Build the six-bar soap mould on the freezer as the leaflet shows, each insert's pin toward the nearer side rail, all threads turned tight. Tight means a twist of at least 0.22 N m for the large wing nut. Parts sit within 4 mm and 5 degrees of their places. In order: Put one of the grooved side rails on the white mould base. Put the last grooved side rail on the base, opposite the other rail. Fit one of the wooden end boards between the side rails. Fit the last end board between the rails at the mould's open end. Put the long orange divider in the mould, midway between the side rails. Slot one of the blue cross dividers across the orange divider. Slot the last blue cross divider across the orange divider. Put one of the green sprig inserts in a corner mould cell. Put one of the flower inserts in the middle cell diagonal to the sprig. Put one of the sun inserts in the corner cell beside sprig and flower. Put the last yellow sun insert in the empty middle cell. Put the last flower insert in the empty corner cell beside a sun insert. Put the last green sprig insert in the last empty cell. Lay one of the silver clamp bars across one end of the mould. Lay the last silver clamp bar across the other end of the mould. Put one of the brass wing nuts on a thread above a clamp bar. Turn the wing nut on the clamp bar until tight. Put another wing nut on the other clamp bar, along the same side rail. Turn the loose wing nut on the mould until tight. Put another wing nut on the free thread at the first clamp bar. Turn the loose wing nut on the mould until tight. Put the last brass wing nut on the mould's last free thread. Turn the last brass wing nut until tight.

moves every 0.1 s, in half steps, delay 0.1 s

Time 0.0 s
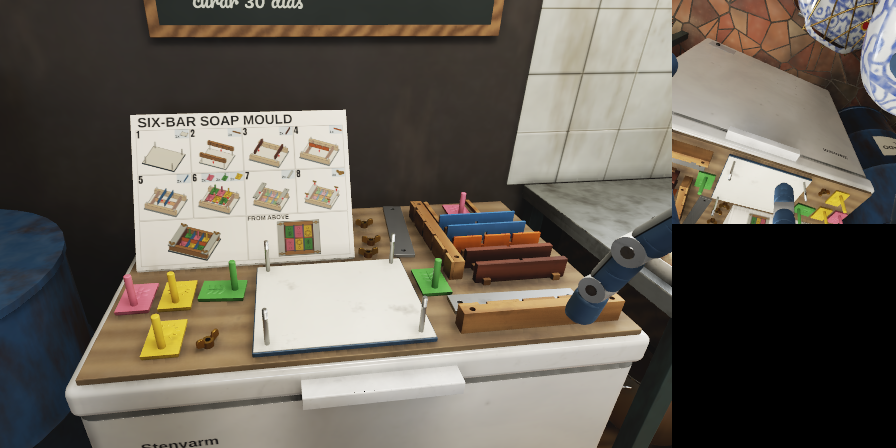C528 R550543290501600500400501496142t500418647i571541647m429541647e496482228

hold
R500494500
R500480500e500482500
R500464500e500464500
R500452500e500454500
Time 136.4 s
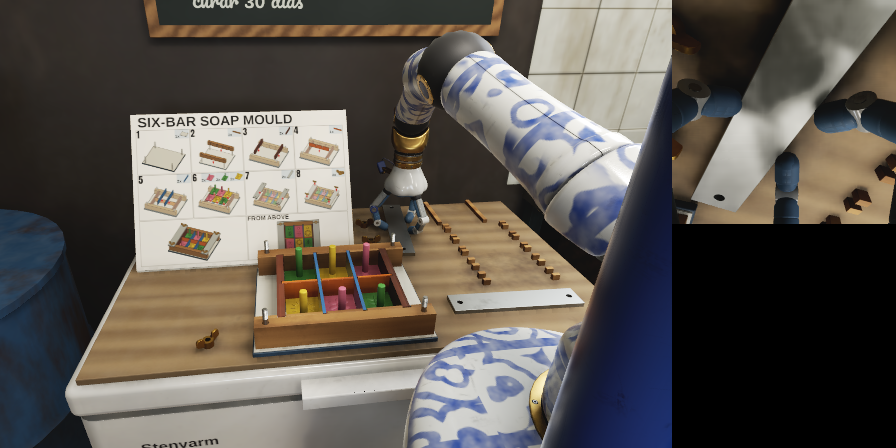C528 R538616472501600501600499501049t500461638i523517632m475517634e538520396

R517462499i499494498m500494499
R524446491
R526434476e499444474
R513432452500498500500e487428455
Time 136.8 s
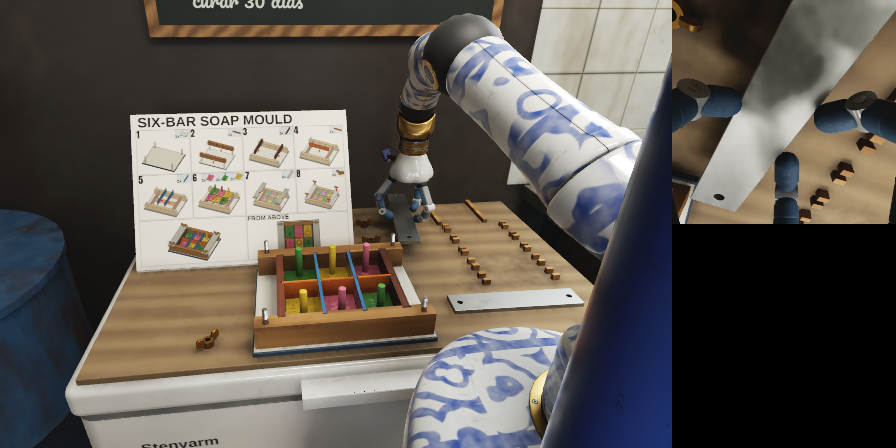C528 R542606470501600501600499501049t500461638i523517632m475517634e539512393

R495442427
R474458405500496500500
R458472391
R446480384498496499500
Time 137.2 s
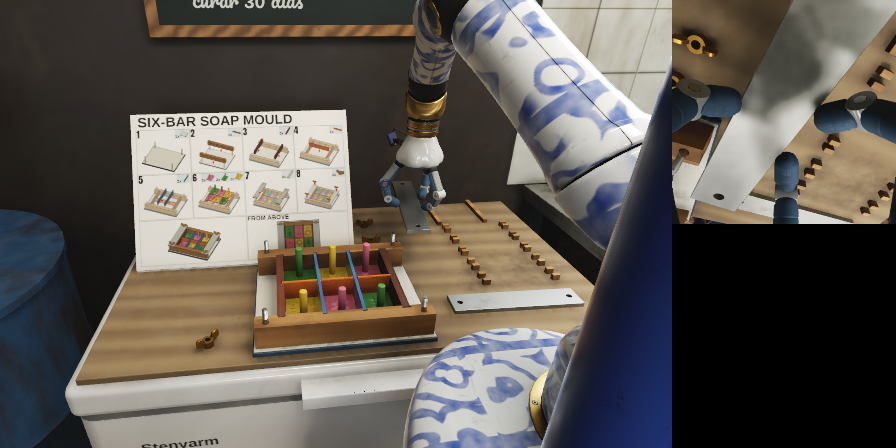C528 R539596454500600502600499503049t500461638i523517632m475517634e534494378

R439482384498496499500i500493498m499494499
R432482389498496499500
R423482395497496501500
R412482405496496500500
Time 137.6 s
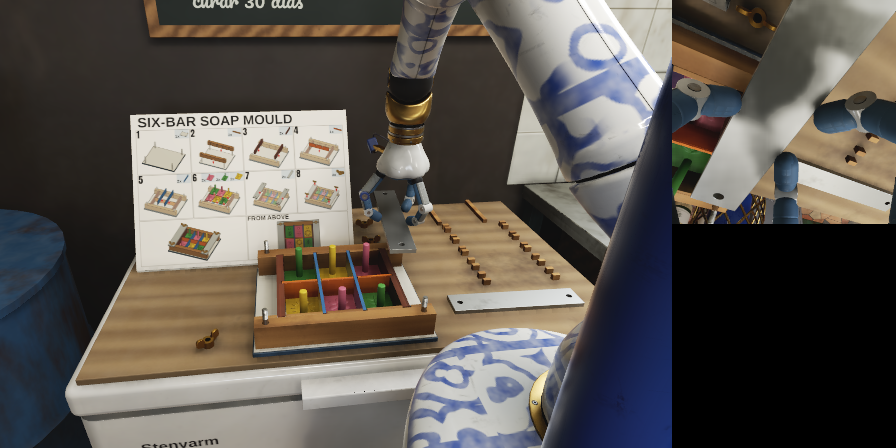C528 R528592433501600503600499505049t500461638i523516632m475516634e531484364

R404480412498494499500i498496499m504496498
R396480421498494499500
R391480432
R389482444497496501500
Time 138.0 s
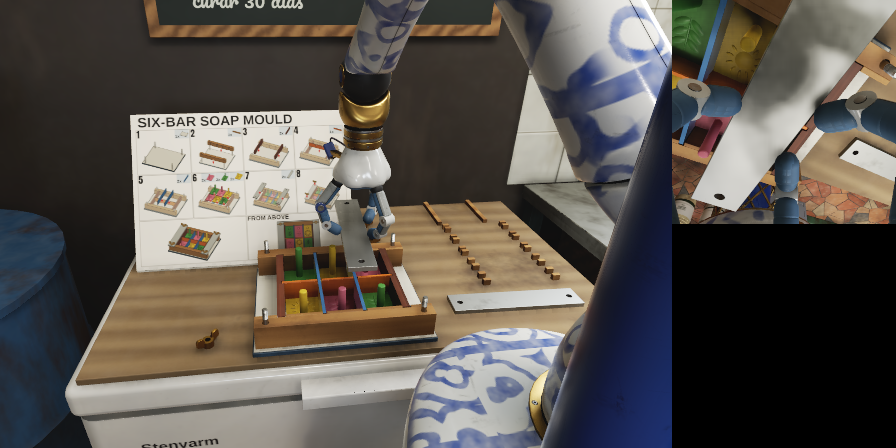C528 R505588413501600502600499509049t500462638i523517632m476517634e526479347

R386486452499494502500
R397500461
R416518473500498500500
R442534484500498500500e457530497
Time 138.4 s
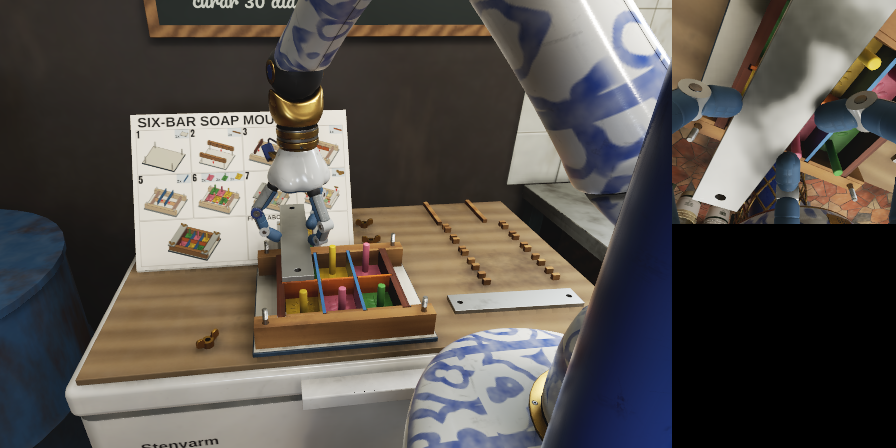C528 R482587403501600502599499512048t500462638i523517632m476517634e517483343

R464542490499498502500e467526501
R484534495i497495498m502494498
R497520498
R502512501
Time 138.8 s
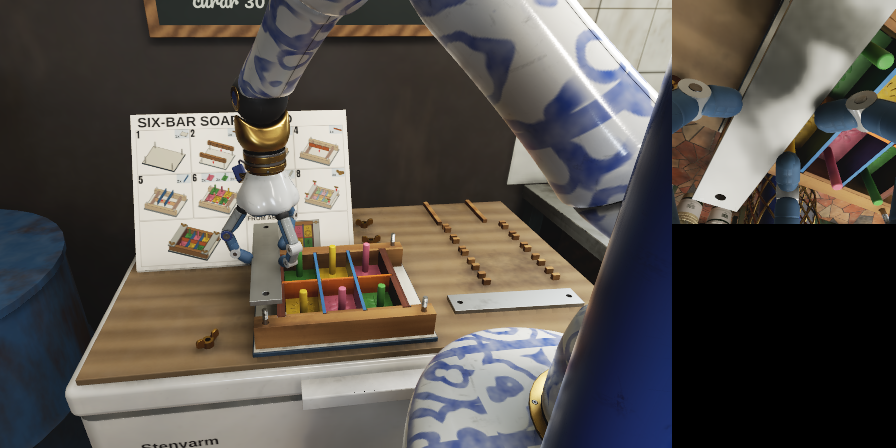C528 R475594402501600501599499513048t500462638i523517632m476517634e512487344

R502508501
hold
R501502498
hold
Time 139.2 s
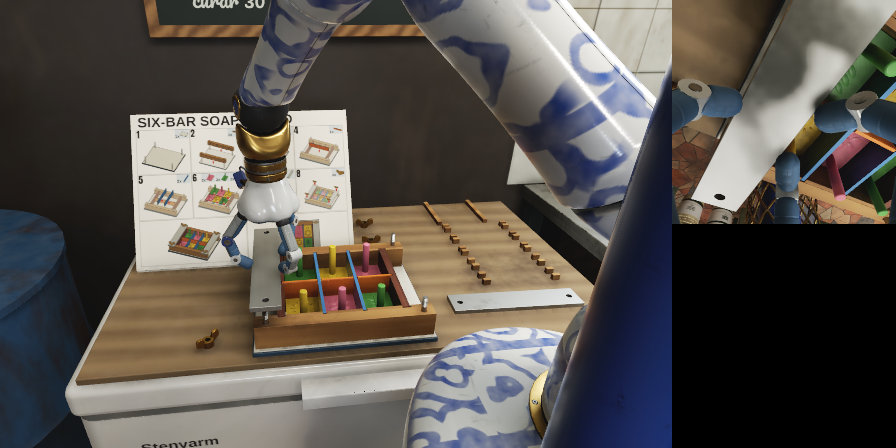C528 R475596402500600501599499513048t500462638i523517632m476517634e512488344

hold
hold
R498500503
R497502505499500502500
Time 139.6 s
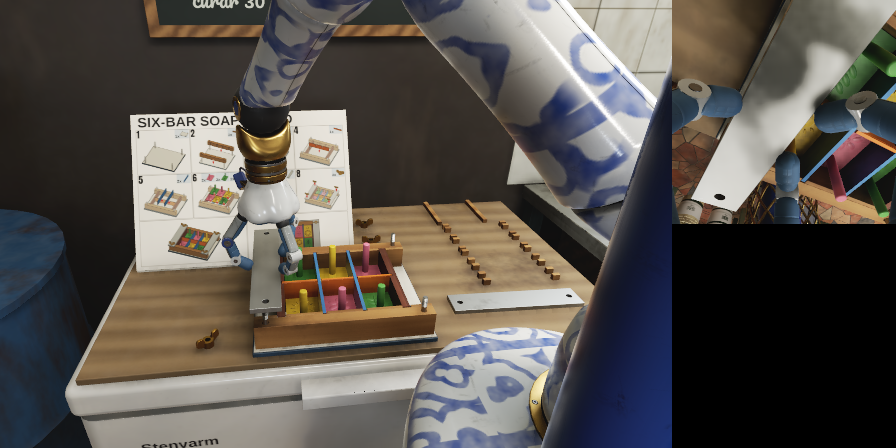C528 R475597402500600501599499513048t500462638i523517632m476517634e511488344

R498504503
R500504500
R500506500
R500510500
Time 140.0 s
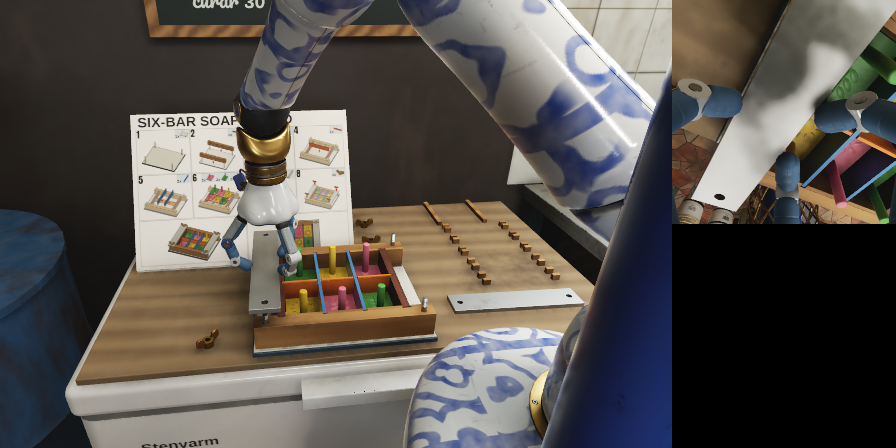C528 R475598402500600501599500513048t500462638i523517632m476517634e511489345

R502514501
R502518501
R500524500
R500528500i498494498m500494500
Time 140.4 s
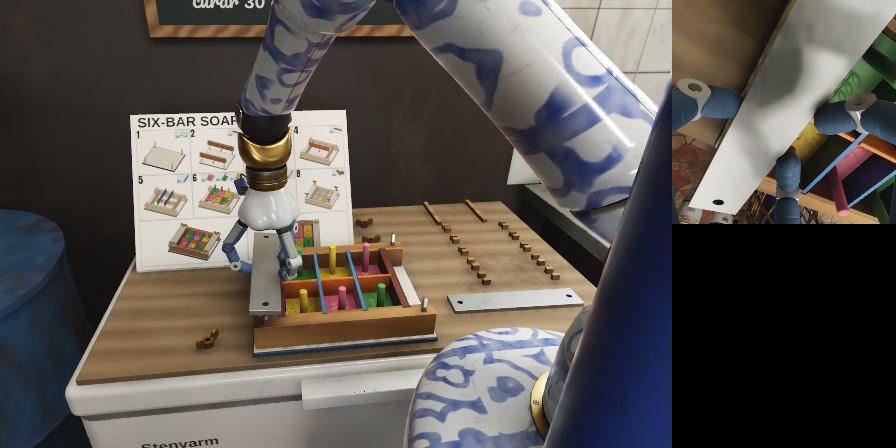C528 R475602402500600501599500513047t500462638i522517632m476517633e510490346

R502518501t500509497i499495498m502495498
R502512501
hold
hold
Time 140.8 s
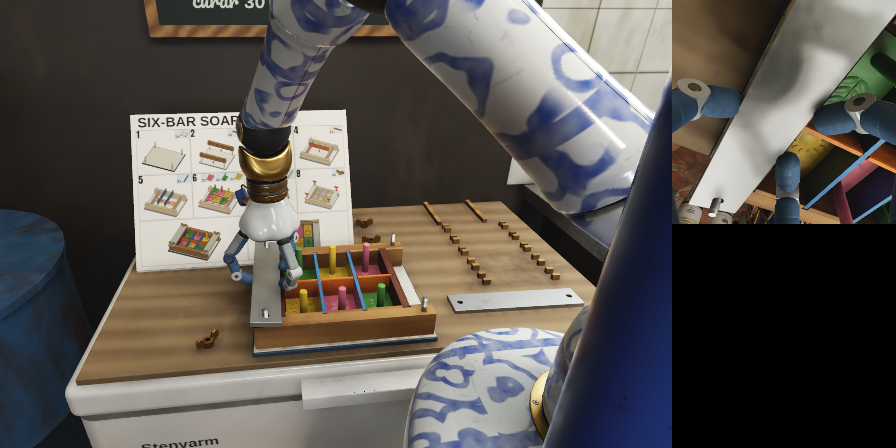C528 R475605402500600501599500513047t500462638i522517632m476517633e509492347

hold
Ri499496499m502496499
R500494500t500506501i502498503m499497503
R500492500500502500500t500500505i508502509m492501509
Rt500496507i511503510m490502509
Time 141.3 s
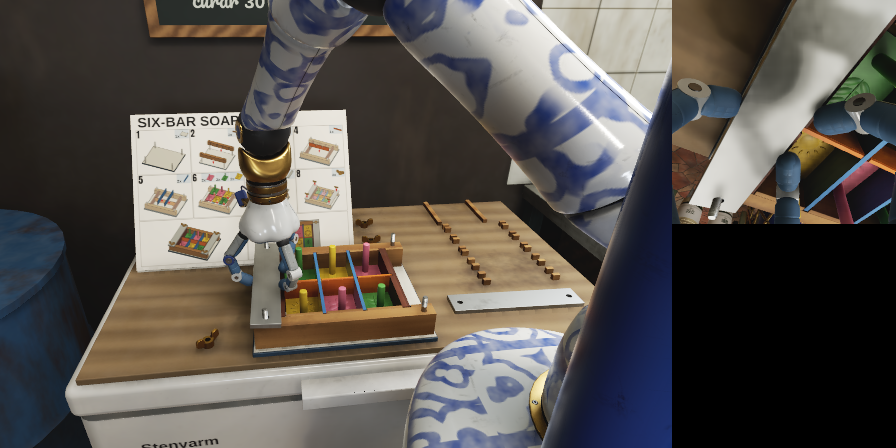C528 R475604402500600501599500513049t500462639i523517634m476517635e509491347

R502496501t500496505i513504510m487504509
R502496501t500495503m489504507
R500496500t500498501m491504505
R500498500t500501500i504502502m493504503
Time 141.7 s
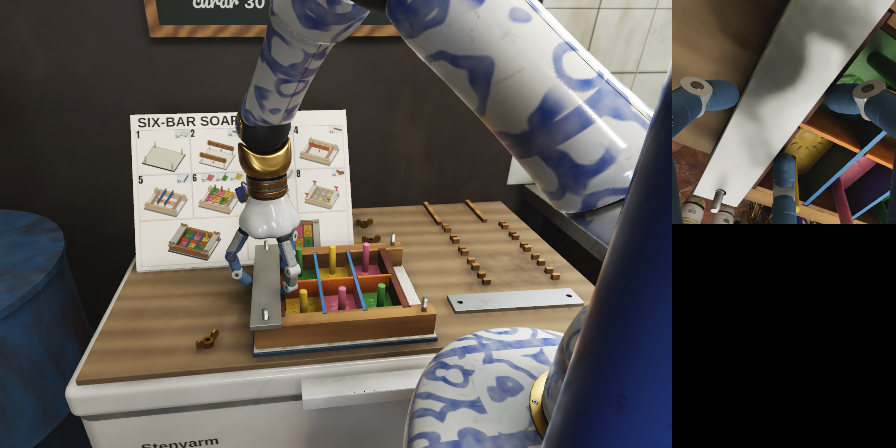C528 R475603402500600501599500512069t500456646i536521645m464520645e509491347

R501494498t500501499i501501500
R501486498
R501478498m502499499
R502470501t500497501i502501501m501500499
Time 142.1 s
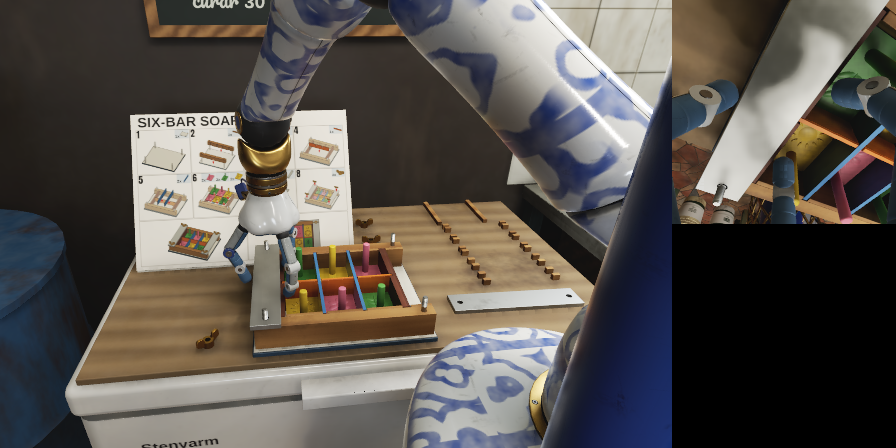C528 R475601402500600501599500512074t500457645i538522646m458524648e510490346

R509458501500496500500t500497502m501500499
R521452501500490500500
R546464502500480500500
R571480506500470500500
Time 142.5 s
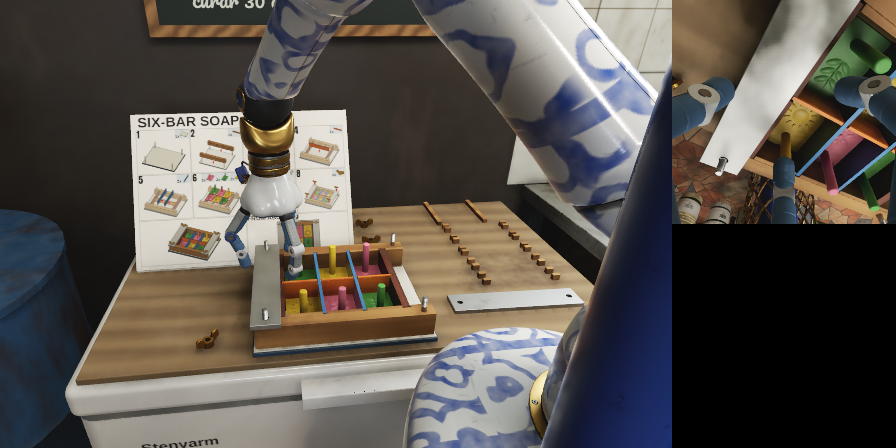C528 R478592402499600501598500517076t500454647i540523647m460523647e516484344

R595494509500460500500
R611500509501452498500
R619504509501448498500
R620504510499448497500
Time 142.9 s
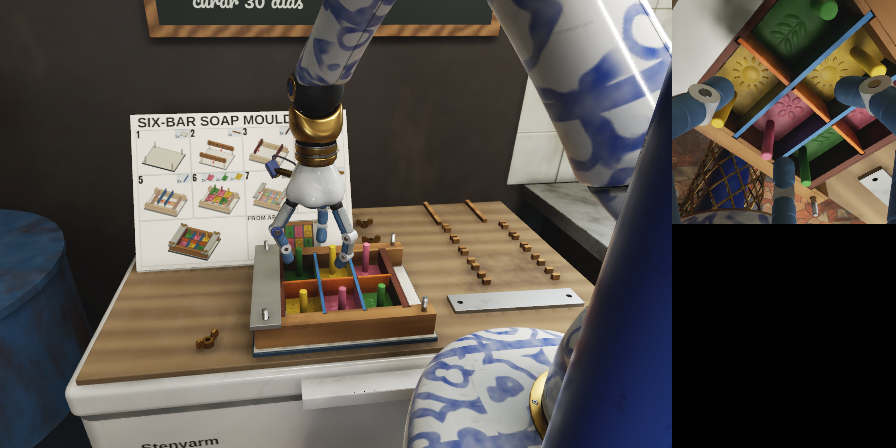C528 R499591404500600502588500547076t500454647i540523647m460523646e529476346

R622504511499448497500
R620504510498448499500
R620502510500448500500
R620502510501448498500
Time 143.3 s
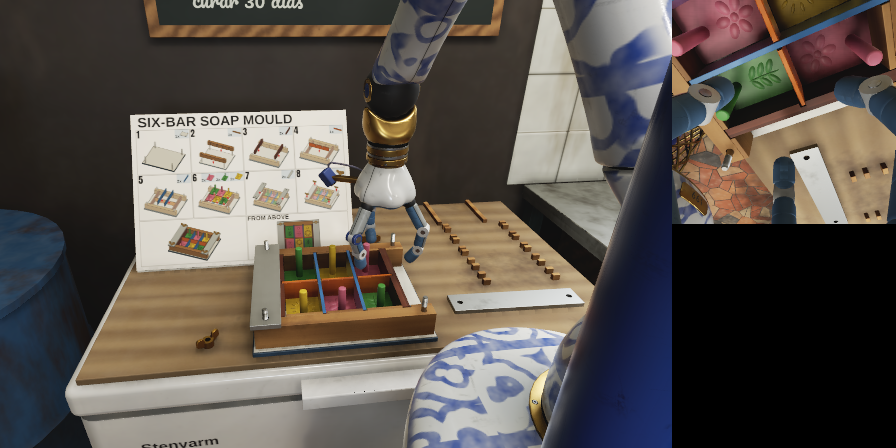C528 R525592405499600501564500576076t500454647i540523647m460523646e543472349

R621504508501448498500
R621504508499448497500
R621504508499448497500
R618504510501448498500
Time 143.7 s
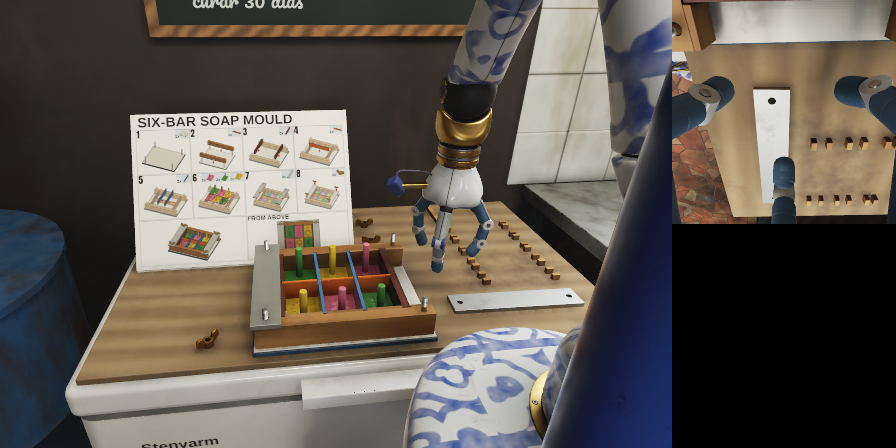C528 R548593407500600501535499594076t500454647i540523647m460523646e551470351

R613510510501450498500
R603520508501454498500
R576540506499466497500
R551556505499478497500
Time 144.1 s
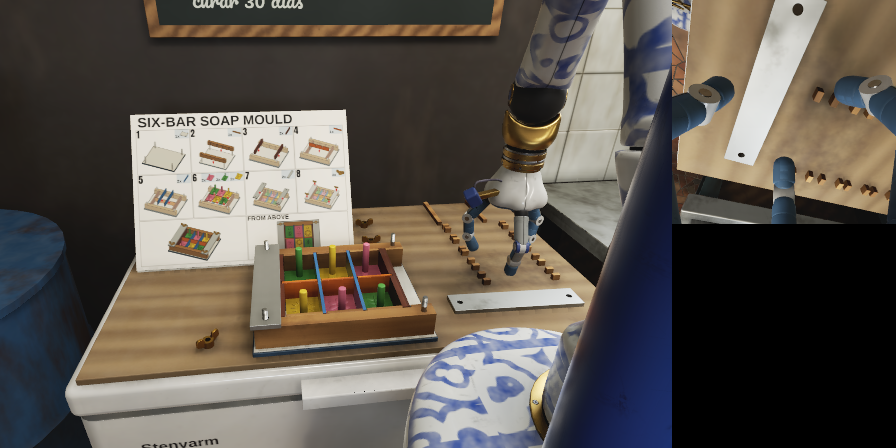C528 R574596408500600501497499600076t500454647i540523647m460523646e562472358

R524554503501490498500
R508538502
R500518500
R498506499500500500500
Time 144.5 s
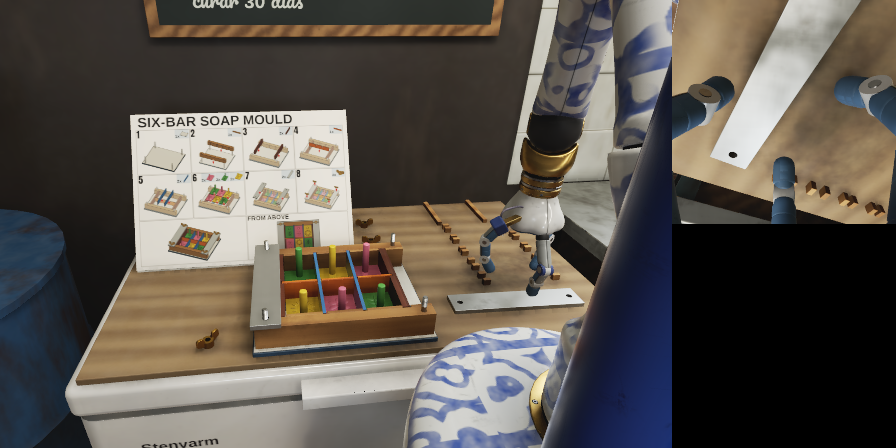C528 R579606409501600501490499599076t500454647i540523647m460523646e564475365

R500500500
hold
hold
hold
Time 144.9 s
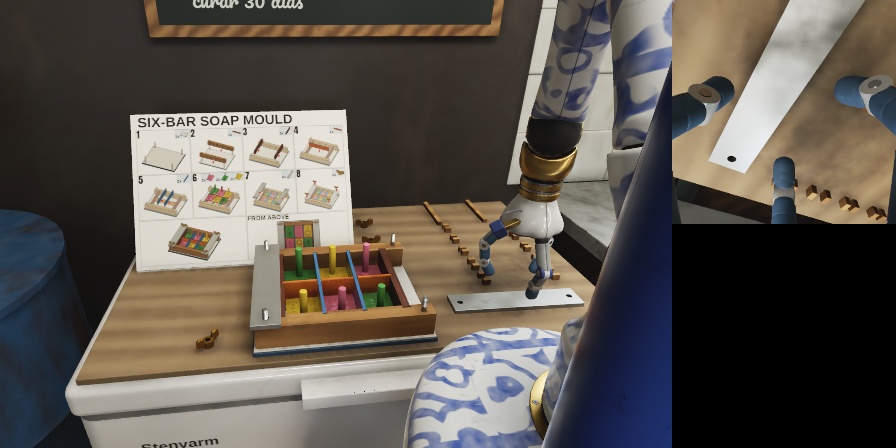C528 R579606409501600501490499599076t500454647i540523647m460523646e564475365

R500508500
R500520500
R500532500
R500540500
R500536500
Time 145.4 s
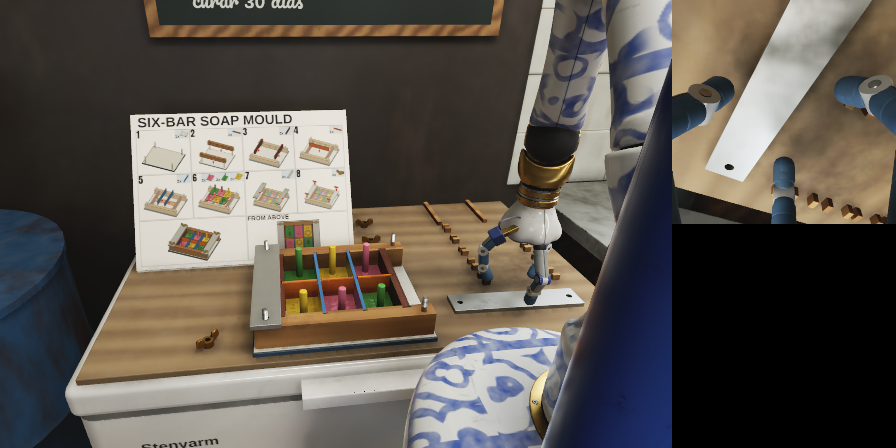C528 R579611409501600501490499599076t500454647i540523647m460523646e565479370

R502524501t500503498i498499499m502499500
R500514500t500505495i496497496m504497497
R500508500t500505496
R499508497t500505494i495497494m506497494
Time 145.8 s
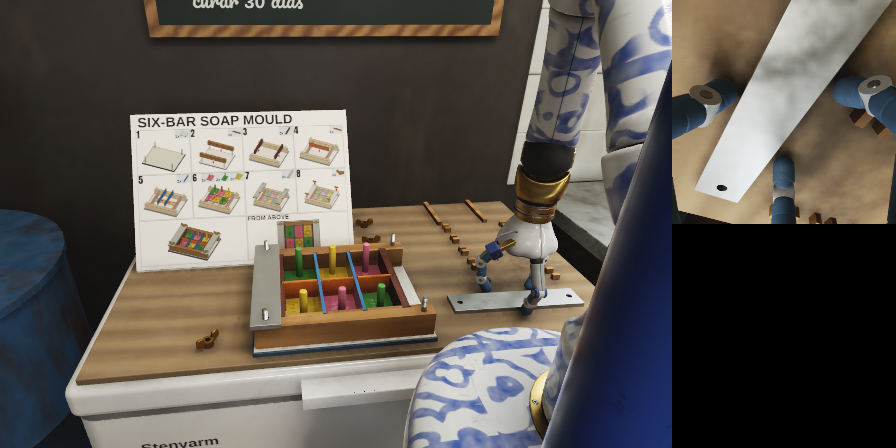C528 R579616409501600501490499599070t500458643i537521644m460522645e565481373

R499506497t500505494i495498494m507496494
R498506499t500500501i495498494m507496494
R500504500t500498503i496497494m505497494
R500504500i496497495m505497494
